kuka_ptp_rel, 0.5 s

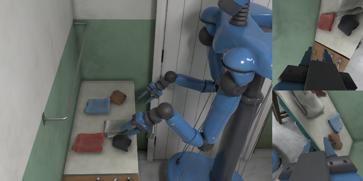R joints 1 -27 135 12 -61 -72, 428 -182 866, 73 17 -66, 66 -41 63, 41. L joints 6 4 139 10 -93 -93, 534 226 1019, 76 -9 -64, -64 0 -77, 39. Torso joints 626. Base. Camera 543 1187 2014, -4 -79 -62, -100 4 2

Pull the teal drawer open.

R: PTP_REL {A1 -1.22, A2 -7.81, A3 -9.67, A4 8.76, A5 21.37, A6 -24.70}
L: PTP_REL {A1 0.01, A2 0.02, A3 -0.05, A4 0.01, A5 0.01, A6 -0.01}
